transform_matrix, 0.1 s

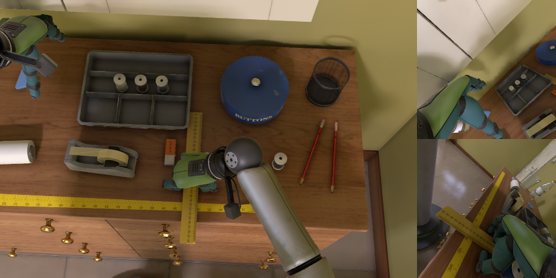R 436 44 -3, 0 0 -100, -52 85 0, 27, tips 16 17 106, 16 76 108, 6 43 74, -10 40 66, -21 39 60. L 419 329 309, 0 0 -100, -94 -34 0, 96, tips 15 12 123, 21 -106 124, 4 -106 125, -13 -107 122, -28 -104 102. Camera 215 -137 1035, 31 19 -93, 55 -84 1
right matrix: -0.853 -0.521 0.002 0.436 -0.521 0.853 0.000 0.044 -0.001 -0.001 -1.000 -0.003; gripper: 0.027; thumb: 0.016 0.017 0.106; index: 0.016 0.076 0.108; middle: 0.006 0.043 0.074; ring: -0.010 0.040 0.066; little: -0.021 0.039 0.060
left matrix: 0.344 -0.939 0.000 0.419 -0.939 -0.344 0.000 0.329 0.000 0.000 -1.000 0.309; gripper: 0.096; thumb: 0.015 0.012 0.123; index: 0.021 -0.106 0.124; middle: 0.004 -0.106 0.125; ring: -0.013 -0.107 0.122; little: -0.028 -0.104 0.102

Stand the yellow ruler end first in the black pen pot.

right matrix: -0.853 -0.521 0.003 0.436 -0.521 0.853 -0.001 0.044 -0.002 -0.003 -1.000 -0.005; gripper: 0.025; thumb: 0.016 0.020 0.106; index: 0.016 0.074 0.107; middle: 0.006 0.043 0.075
